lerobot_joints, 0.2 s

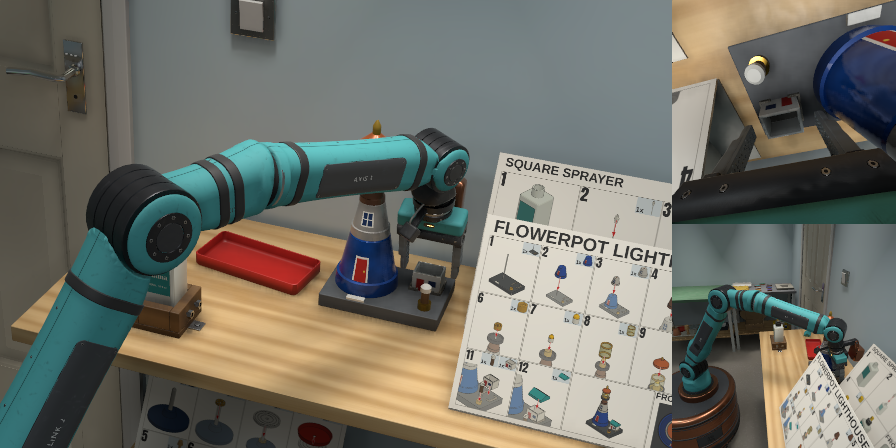R joints 15 28 73 6 69 -33, 944 -210 71, 17 5 -98, -28 96 0, 79. Camera -545 -969 1069, 73 47 -49, 56 -82 5
{"j1.pos": 14.7, "j2.pos": 28.4, "j3.pos": 73.1, "j4.pos": 5.6, "j5.pos": 69.3, "j6.pos": -32.5, "grip.pos": 72}

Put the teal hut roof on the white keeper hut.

{"j1.pos": 15.0, "j2.pos": 27.5, "j3.pos": 69.2, "j4.pos": 5.8, "j5.pos": 73.7, "j6.pos": -32.4, "grip.pos": 77}
